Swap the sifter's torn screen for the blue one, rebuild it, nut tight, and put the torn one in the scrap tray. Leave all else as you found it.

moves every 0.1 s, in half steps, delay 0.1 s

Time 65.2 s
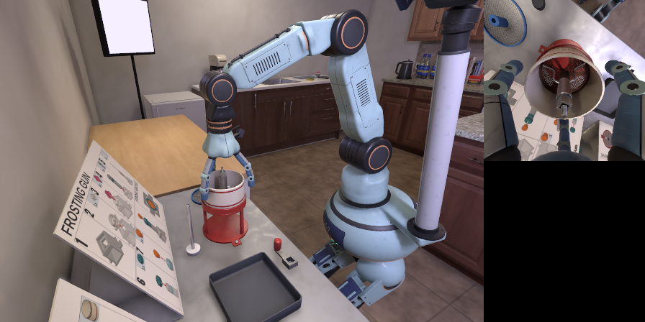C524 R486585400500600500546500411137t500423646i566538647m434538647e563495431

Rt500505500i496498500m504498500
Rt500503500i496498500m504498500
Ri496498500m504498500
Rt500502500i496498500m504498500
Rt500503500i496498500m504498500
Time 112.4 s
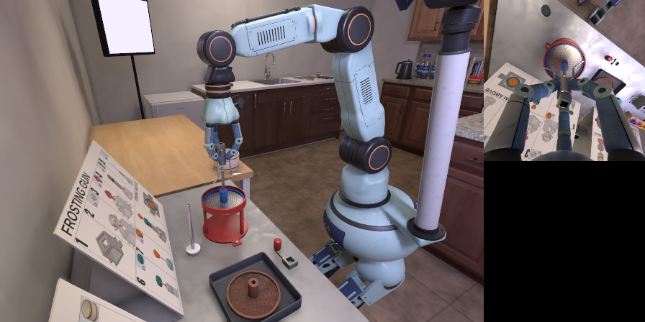C524 R486564401500600500546500411016t500484646i514508646m486507646e567493432

R501512502
R501522502
R500536500
R500552500
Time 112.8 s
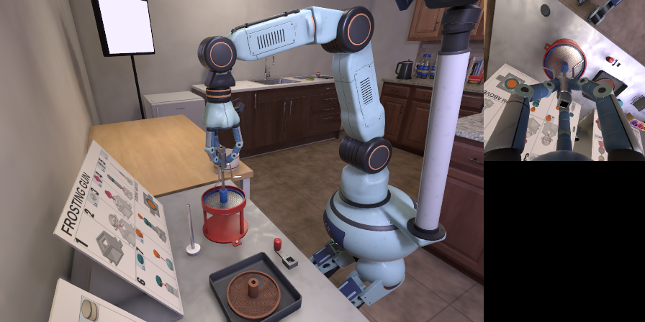C524 R486568401500600500546500411016t500484646i514508646m486507646e567493432

R500562500
R502562499
R503550501
R501534502
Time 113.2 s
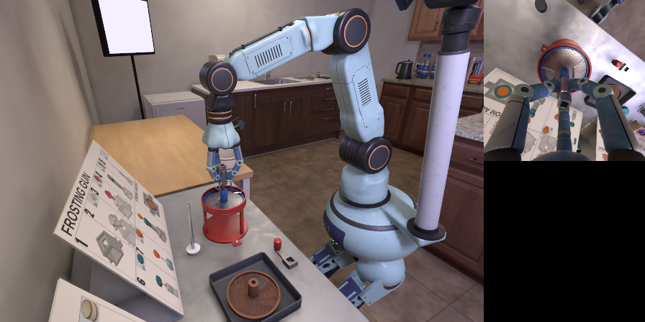C524 R487581401500600500546500411016t500484646i514508646m486507646e565494432

R500516500
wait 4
R501500502t500507497i492495496m508495496
Rt500501500i499500500m501500500
Rt500498500i502501500m498501500
Rt500496500i504502500m497502500
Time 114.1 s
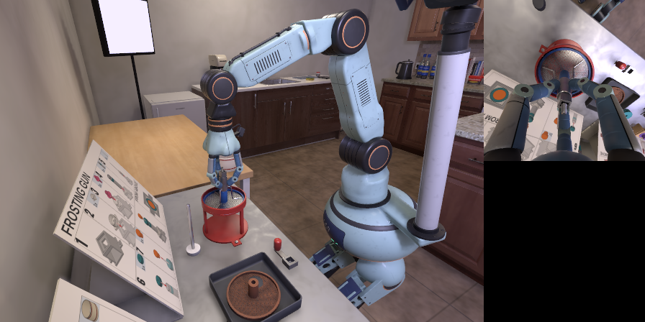C524 R486584401500600500546500411017t500483646i515508647m486508647e564494431

Rt500489499i509505499m491505499
Rt500489500i510505500m489506499
Rt500492500i507504500m492505500
Rm496502500
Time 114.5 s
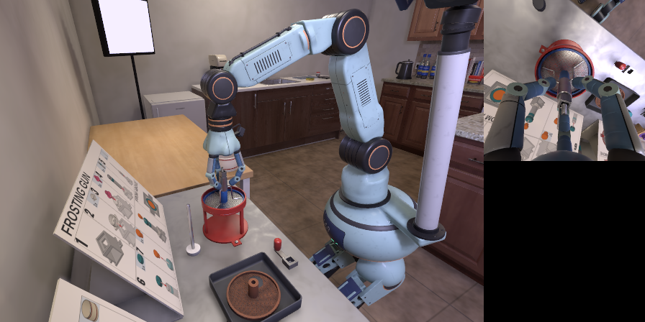C524 R487584401500600500546500411035t500474646i522512646m478512646e564494431

hold
hold
R500488500t500494500i506504500m495503500
R500474500t500482500i516510500m484509500
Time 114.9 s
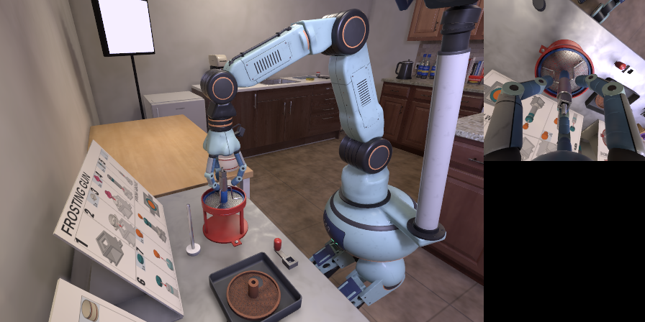C524 R487584401500600500546500411042t500471646i525514646m474514646e564494431

R500460500t500471500i525515500m475515500
R500448500t500464500i531518500m469519500
R500442500t500471500i528516500m472517500
R501440502
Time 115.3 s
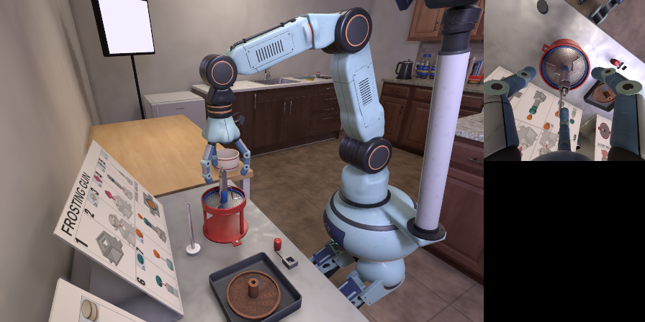C524 R487574401500600500546500411108t500437647i553531648m447531647e566493432

R500440522t500491499i509505499
R497442546
R495462575
R496486598t500499500
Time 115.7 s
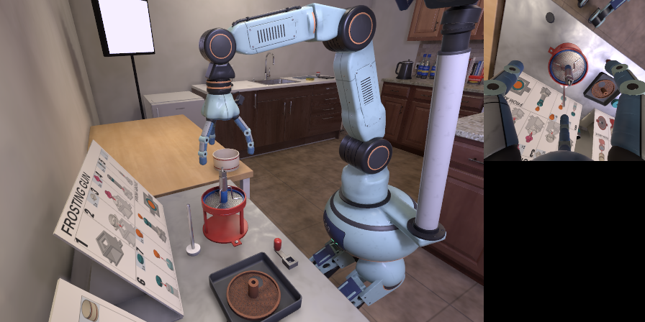C524 R486562408500600499546500411137t500424646i566538647m434538647e569492434

R496500609
R494500610
R494500610
R495502612502500499500
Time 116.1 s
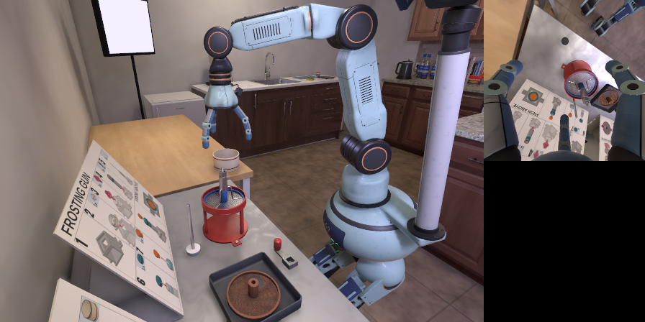C524 R485561431500600499546499411137t500423646i566538647m434538647e572491437

R494502610
R494500610
R494500610
R494502610
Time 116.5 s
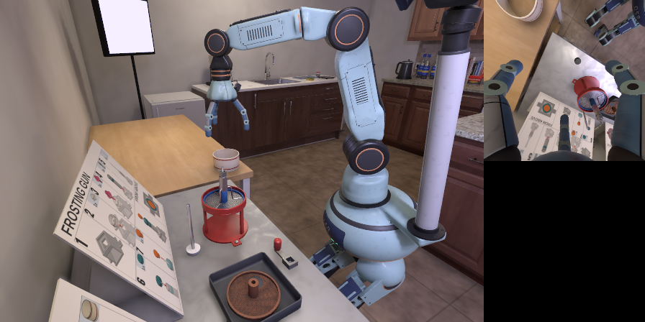C524 R483561455500600499546499411137t500423646i566538647m434538647e570491440

R493504613
R494506610
R494516605
R494530604502500499500
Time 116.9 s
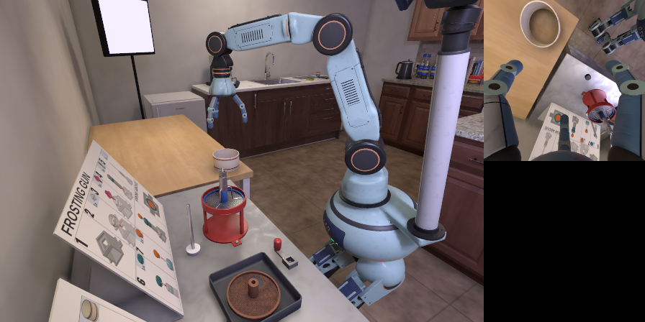C524 R482562479500600499546499411137t500423646i566538647m434538647e564494446

R493548597
R494564588
R496580571
R496594555
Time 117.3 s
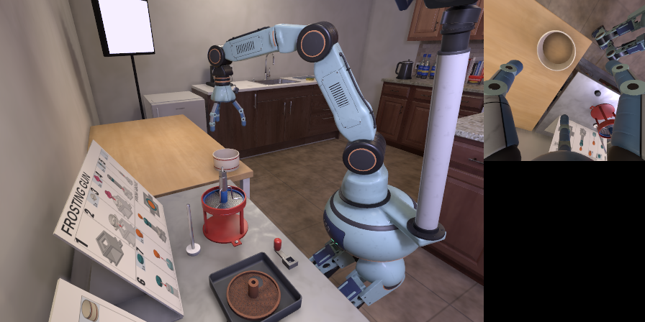C524 R481573499500600499546499411137t500423646i566538647m434538647e556498455

R497602536
R499598520
R501578508
R501552502
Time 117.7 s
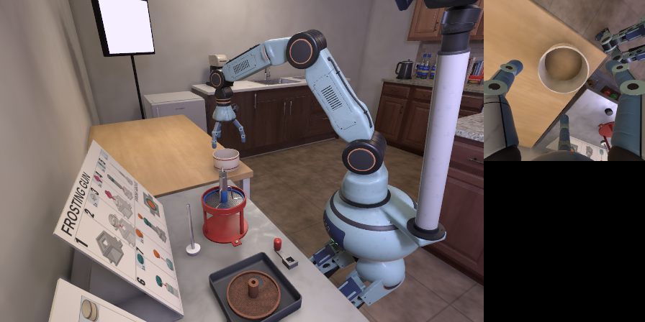C524 R480592506500600499546499411137t500423646i566538647m434538647e550503461

R500526500
hold
R500500500
hold
R500502500
R499512498
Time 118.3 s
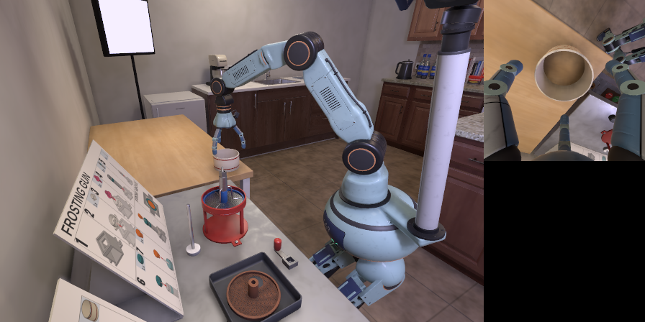C524 R480599507500600500546500411137t500423646i566538647m434538647e548505462

R499526498
R500538500
R500544500
R498538501
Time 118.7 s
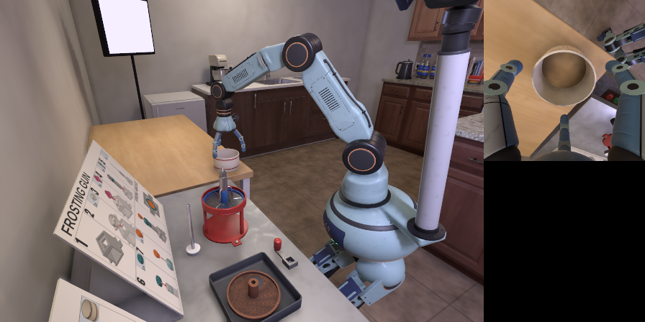C524 R480604506500600500546500411137t500423646i566538647m434538647e546506463

R500528500
R500516500
hold
hold
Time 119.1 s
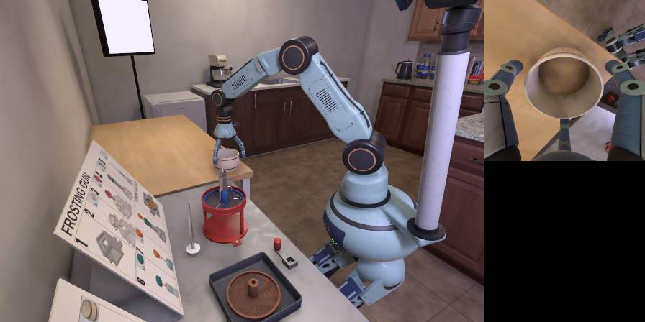C524 R480611506500600500545500411137t500423646i566538647m434538647e544508464

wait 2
Rt500506500i496498500m504498500
hold
Ri496498500m503498500
Rt500502500i496498500m503498500
Rt500502500i496498500m503498500
Rt500499500i496498500m503498500
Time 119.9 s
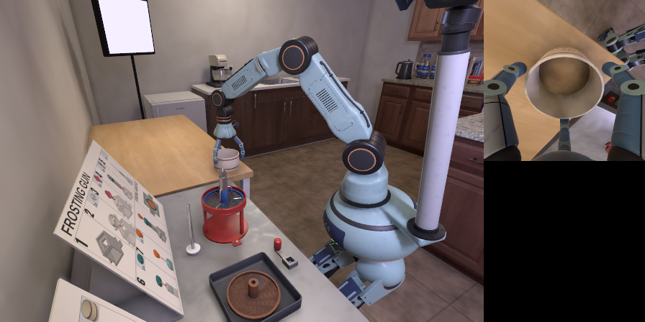C524 R480611506500600500546500411127t500429646i562536647m438536647e544508464

Rt500497500i496498500m503498500
Ri496497500m503498500
Rt500498500i496497500m503498500
Ri501500500m503498500
Ri501501500m504498500
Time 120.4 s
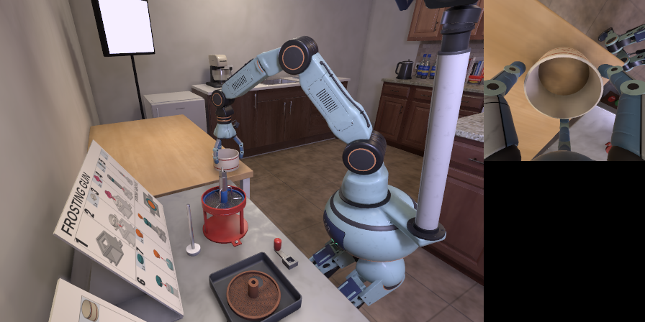C524 R480611506500600500546500411120t500427647i556532647m443533647e544508464

Rt500505500i497498500m502499500
Rt500510501i490494501m507496501
Rt500515501i483490500m514492501
Rt500515501i481489500m518490500
